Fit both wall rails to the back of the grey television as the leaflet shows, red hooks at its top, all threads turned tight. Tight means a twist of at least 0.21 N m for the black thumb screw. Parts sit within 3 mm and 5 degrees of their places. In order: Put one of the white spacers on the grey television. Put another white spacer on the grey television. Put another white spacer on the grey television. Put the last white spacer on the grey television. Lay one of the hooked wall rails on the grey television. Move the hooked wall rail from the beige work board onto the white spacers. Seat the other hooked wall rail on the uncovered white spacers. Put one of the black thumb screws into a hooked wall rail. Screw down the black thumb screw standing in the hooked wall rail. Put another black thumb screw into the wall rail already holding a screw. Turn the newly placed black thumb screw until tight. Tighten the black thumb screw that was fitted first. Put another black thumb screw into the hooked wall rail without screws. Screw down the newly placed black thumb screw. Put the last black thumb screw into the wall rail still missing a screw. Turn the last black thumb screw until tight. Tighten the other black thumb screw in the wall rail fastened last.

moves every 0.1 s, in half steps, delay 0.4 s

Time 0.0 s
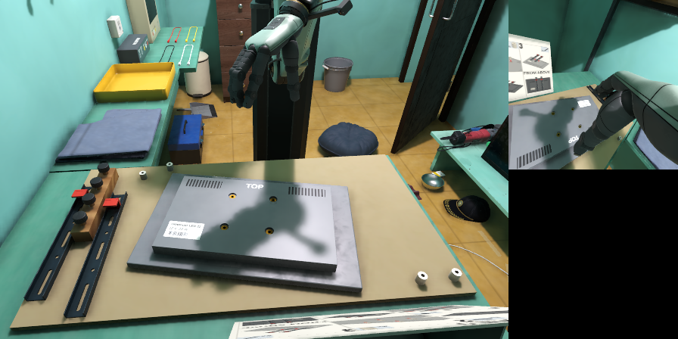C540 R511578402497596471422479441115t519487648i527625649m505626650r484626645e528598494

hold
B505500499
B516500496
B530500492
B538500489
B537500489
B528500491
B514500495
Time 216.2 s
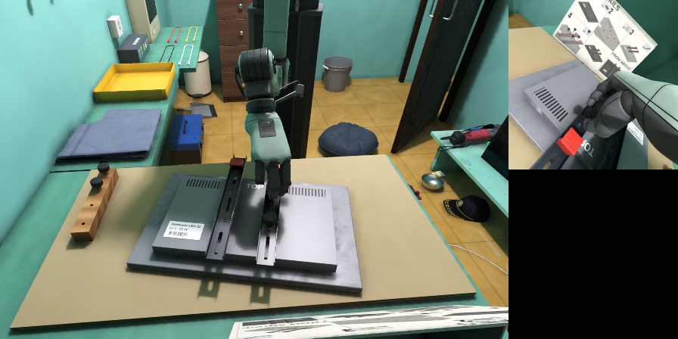C540 R513625386500600500522500402030t519532648i531580650m508580650r487550577e517602493

R499500499503420500500i500495500m500496500
R499500499501442499500t500504500m500496500
R500500500501472499500t500505499i499497499m500498499
R501500501501504501500t501516495i499491497m500494497r500501497
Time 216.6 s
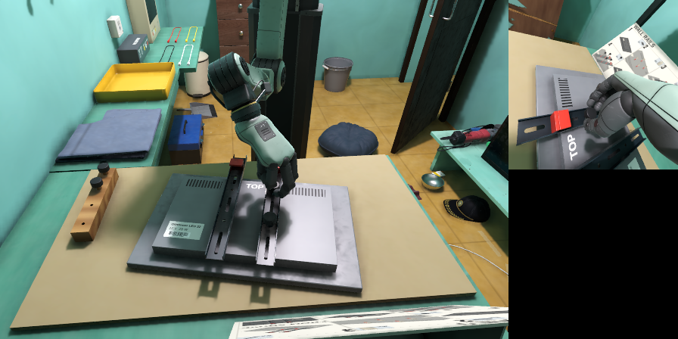C540 R512625386500600499572500430026t519533648i531578650m508579650r487548579e512600483

R501500501501530501500t502521493i498489496m499492496r500500496
R501500501500556500500t501514496i499493498m500496499
R501500501500576500500t503515496i499492498m500495499r500500497
R501500501500582500500t503516495m500495498r500500497
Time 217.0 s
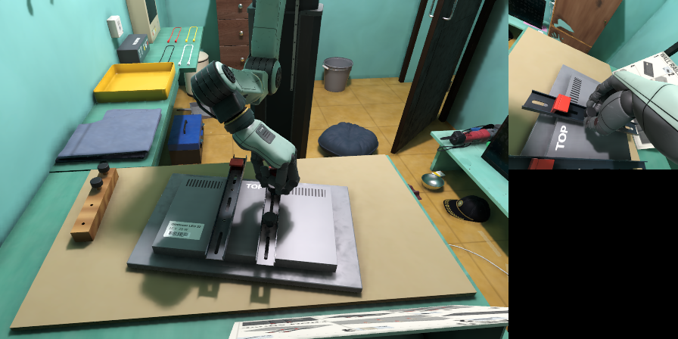C540 R512625386500600500591500459020t520536649i531575650m508575649r486548579e507595472

R503500500500580500500t503517495i498491497r500500497
R503500500499576501500i498490497m499493497r500501497
R503500500499572501500t504516496i498491498m500494499r500501497
R503500500500570500500t504515496r500501497
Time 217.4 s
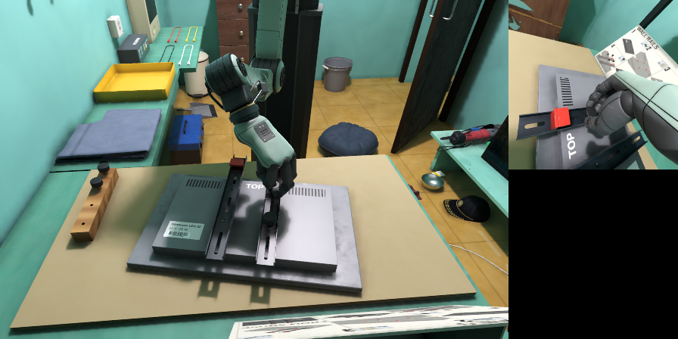C540 R512625387500600500563500423018t518537648i531574650m508574649r486549574e511599481

R500500500500570500500t504513497i499492498m500495499r500501497
R500500500499568501500t504512497i499494498m500496499
R503500500500568503500t503509498i499495498m500498499r500502498
R503500500501568501500t503507498i499496498m500499499
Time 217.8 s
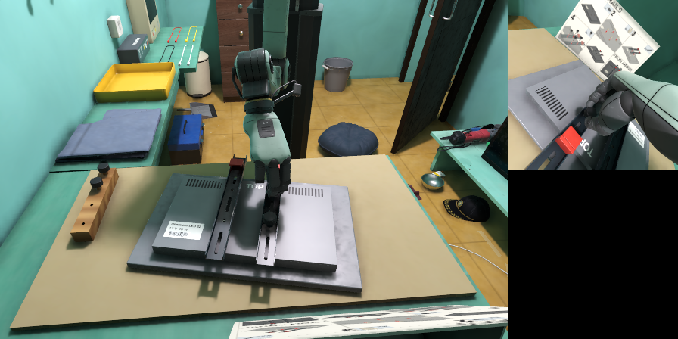C540 R512625387500600500512500401018t518537648i531574650m508574649r486550570e517602493

R501500499500568500500t503506499i499496499r500501500
R501500499500572500500
R501500499501574501500t503510497i499494498m500497499
R501500499501578501500
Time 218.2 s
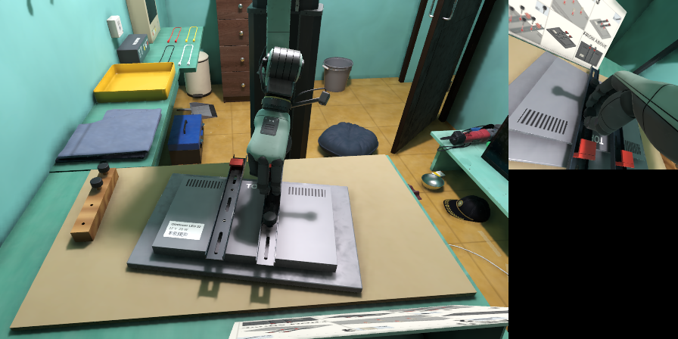C540 R512625387500600500461500408019t519537648i531574650m508574649r486551567e520603495

R501500499501584501500
R501500499501572501500t503511498m500496499
R501498499501538501500t504514496i498492498m500494498
Rt505515496
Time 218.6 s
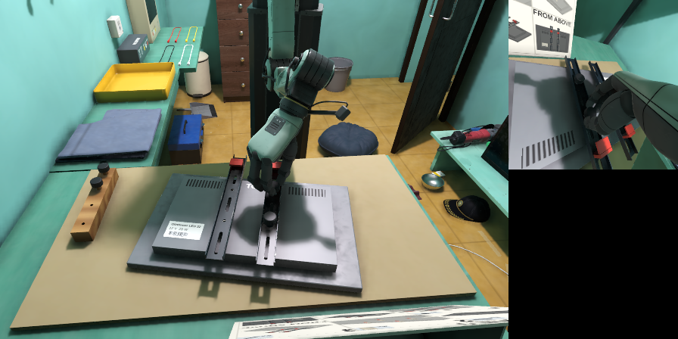C540 R513625387501600500419500442018t519537648i531574650m508574649r486552568e523601488

Rt505514497
Rt505512497i498493498
R500500500500498500500t502507498i499496499m500497499
R500500500500492500500t500501500i500499500m500499500
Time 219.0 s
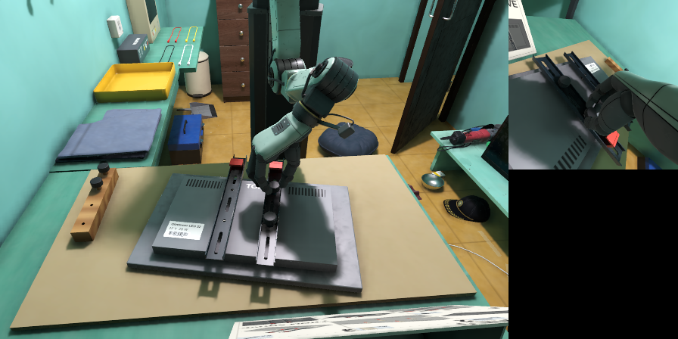C540 R513625386500600500402500479018t518537648i531574650m508575649r486552568e526598477

R500500500500486500500t500499500i500501500m500501500
R500500500500484500500
R500500500500482500500i500501500m500501500
R500500500500474500500t500499500i500501500m500501500
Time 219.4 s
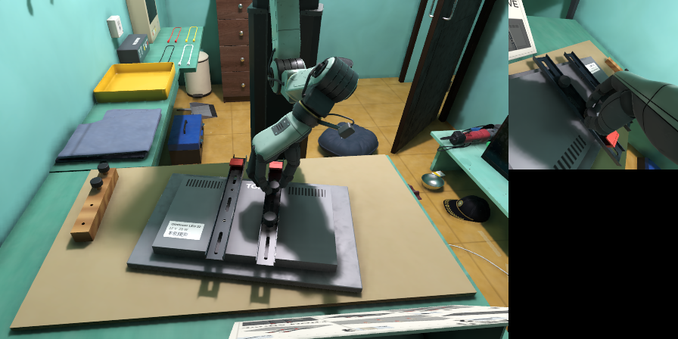C540 R513625386500600500403500477019t519537648i531574650m508575649r486552568e527598477

R500500500500466500500t500496500i500504500m500505500
R499500501499458499500t500495499
R500500503499450499500t500497500i500504500r500499502
R499500501500442500500r500498506
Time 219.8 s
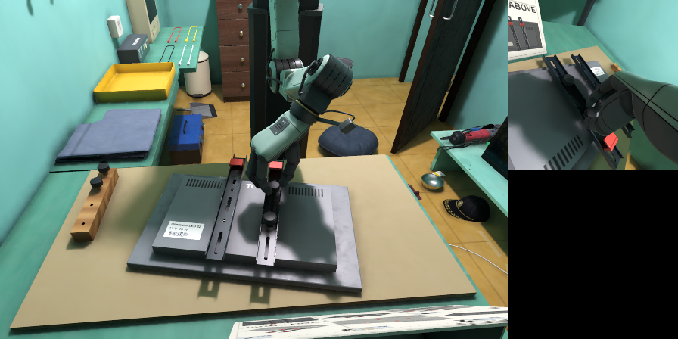C540 R513625386500600500407500464022t519535649i531576650m508577650r486552568e526599480

R500500500500438500500r500497508
R500500500499436499500r500498508
R499500501499440499500t501503500i499495500m500497500r500499506
R499500501499446499500t501505500i499494500m500495500
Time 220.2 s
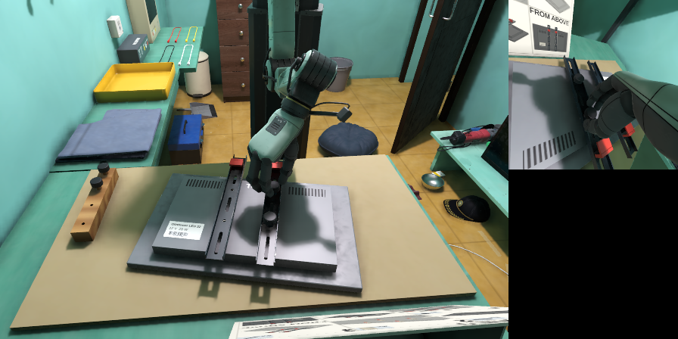C540 R513625386500600500425500434031t519531648i531580650m508581650r486551569e523601487

R500500500500460500500t501505500i500494499
R500500500500484500500t500504500i500494499m500495500
R500502500500500500500t500504500i500499500m500495500
R500502500500504500500t500500499m499500500
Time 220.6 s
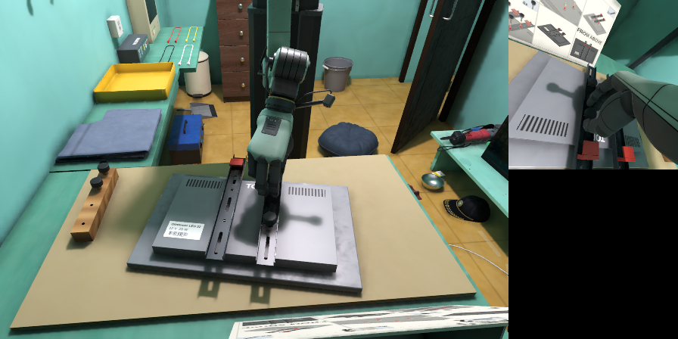C540 R513625387500600500463500407027t519532649i531578650m508580650r487548579e520603494

R500500500500516500500t501512497i499494498m499495498r500500499
R500502500500542500500t503525492i498487496m499489495r500500496
R500500500500562500500t504530489i497484494m500486493
R500500500500570500500t505532487i497484494m500485493r500500496
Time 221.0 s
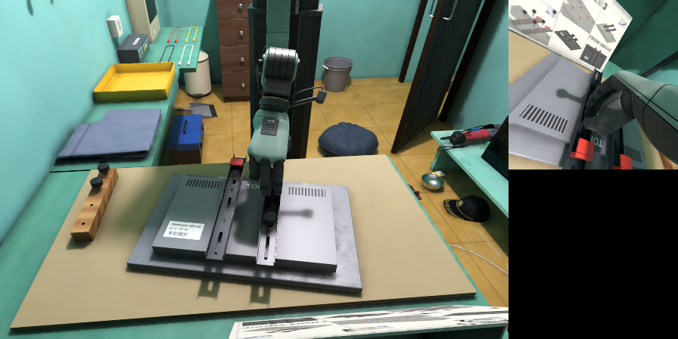C540 R513625386500600500475500403020t519535649i531575650m508575650r487549579e519603495

R500500500500570500500t506533487i497483494r500500497
R500500500500570500500m499484493r500500497
R499500499501570501500t507527490i497486495m499486494r500501497
R500500500501572501500t507522493i497489496m499488495r500501497
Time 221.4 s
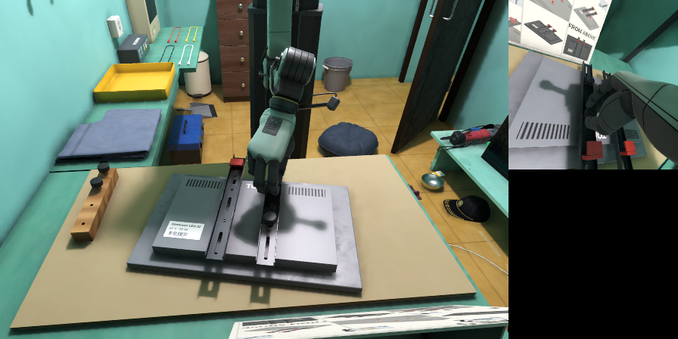C540 R513625387500600500443500418017t518538648i531573650m508575649r487549576e521602494

R499500501500560500500t509526491i497488496m499486494r500501497
R499500501501532499500t510529489i497486495m498484493r500501497
Rt511533487i497484494m498482492
Rr500501498
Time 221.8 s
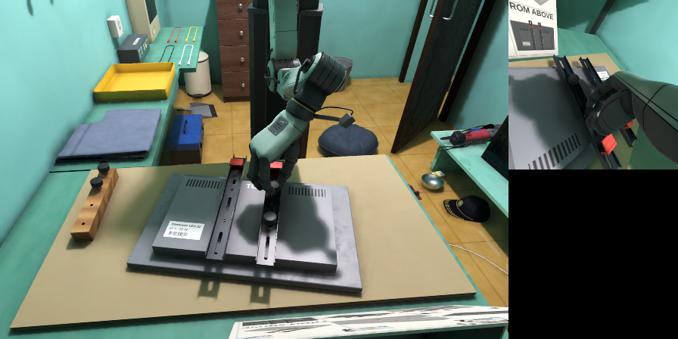C540 R513625386500600500409500459016t516538648i531572650m509575650r486549572e524600484

Rm500483492r500501499
R499500501500498500500t507520494i497490497m500490496
R499500501500494500500t501503499i499498499m500498499r500500501
R499500501500490500500t499500500i500501500m500501500r500499501
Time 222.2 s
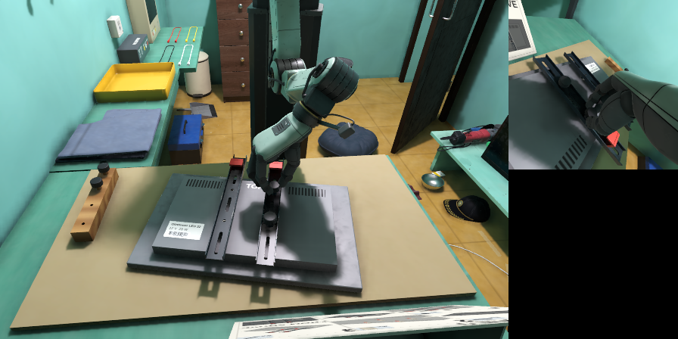C540 R513625386500600500402500479016t516539648i532572650m507574649r486550568e527598476

R499500501500488500500t500499500m500501500
R499500501500486500500i500501500m500501500
R500500500501482499500t500500499m500501500
R500500500500476500500t500497500i499504500m500504500
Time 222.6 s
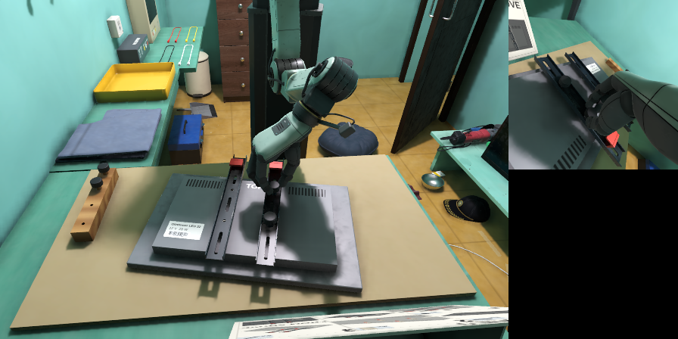C540 R513625386500600500403500476018t516537648i532573650m507575650r486551568e526598477

R500500500500470500500t501494500i499507500m500506500r500499504
R500500500499464499500t503495501m501504500r500499506
R499500501499458499500t503498501r500498507
R499500501500456500500r500499507
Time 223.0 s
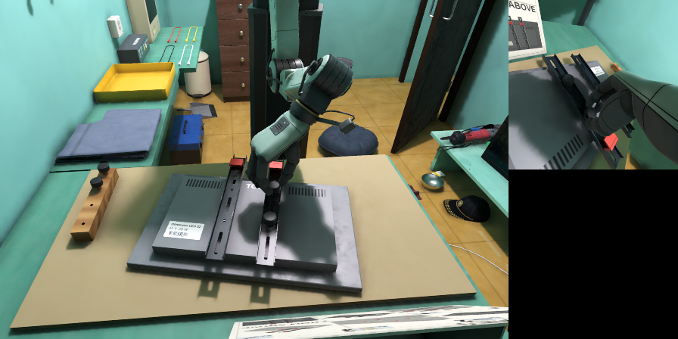C540 R513625386500600500407500464021t516535648i532575650m507577650r486550568e526599480

R500500500500454500500i499500500
R500500500499456499500t501504500i499497500m500498500r500500503
R500498500499462499500t501506500i500495500m500495500
R499500501499472501500t501506500i500495500
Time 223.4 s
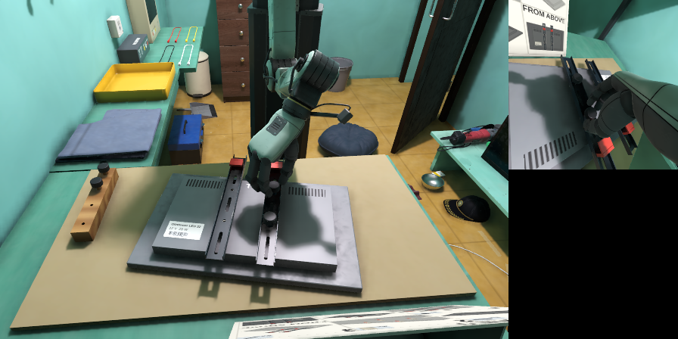C540 R513625387500600500421500439032t518530649i531582650m508581650r487548575e524601486

R500500500499486501500t500505500i500495500m500495500
R500500500500498500500t500500499i500495500m500495500
Rt500502499i500499500m501500500
R500502500500514500500t501513496i499495498m500496498r500500499
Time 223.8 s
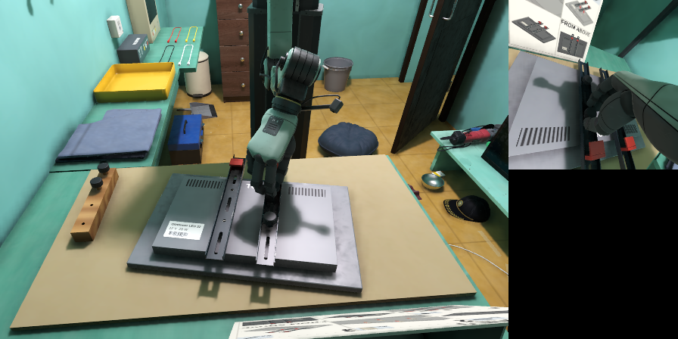C540 R513625387500600500444500417024t519535649i531578650m508578650r487548579e521602492

R500502500500540500500t503527491i498489496m499490495r500500497
R500500500500560500500t505538485i497483494m499484493r500500496
R500500500500568500500t506536486m499484493r500500496
R499500499500568500500r500500497
